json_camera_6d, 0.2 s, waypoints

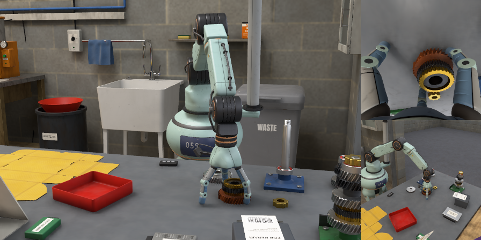R 128 215 1188, 0 98 22, 88 -11 45, 119, tips 0 -76 147, 51 37 150, -52 37 150. Base. Camera 487, -1 -98 -22
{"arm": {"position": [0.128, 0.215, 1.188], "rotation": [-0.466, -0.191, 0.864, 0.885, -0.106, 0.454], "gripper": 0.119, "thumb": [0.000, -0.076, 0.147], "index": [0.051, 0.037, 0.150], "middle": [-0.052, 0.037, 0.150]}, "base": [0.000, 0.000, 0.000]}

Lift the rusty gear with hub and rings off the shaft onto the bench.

{"arm": {"position": [0.126, 0.217, 1.189], "rotation": [-0.467, -0.193, 0.863, 0.884, -0.105, 0.455], "gripper": 0.106, "thumb": [0.000, -0.076, 0.147], "index": [0.034, 0.040, 0.150], "middle": [-0.032, 0.042, 0.150]}, "base": [0.000, 0.000, 0.000]}
